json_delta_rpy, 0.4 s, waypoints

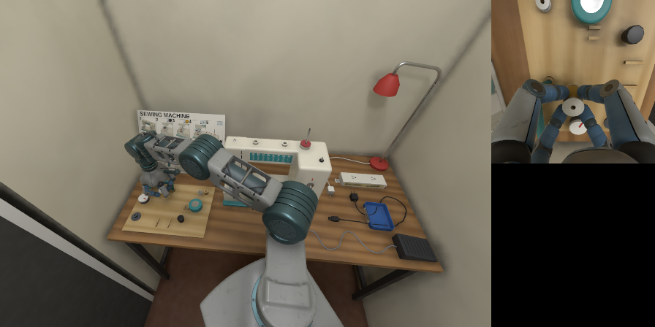R 635 220 795, 0 0 -100, -24 97 0, 26, tips 0 -22 157, 22 0 158, 0 23 157, -23 0 157. Base. Head -26 47. Camera 12 128 1533, 61 -30 -74, -44 -90 0

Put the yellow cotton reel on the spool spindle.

{"arm": {"position": {"x": -22.5, "y": -55.8, "z": 131.5}, "rotation": {"roll": 13.2, "pitch": -12.6, "yaw": -10.9}, "grip": 0.07, "thumb": {"thumb_x": 0.0, "thumb_y": 9.2, "thumb_z": -4.2}, "index": {"index_x": -15.2, "index_y": 0.0, "index_z": -7.4}, "middle": {"middle_x": 0.0, "middle_y": -15.2, "middle_z": -7.4}, "ring": {"ring_x": 15.2, "ring_y": 0.0, "ring_z": -7.4}}}
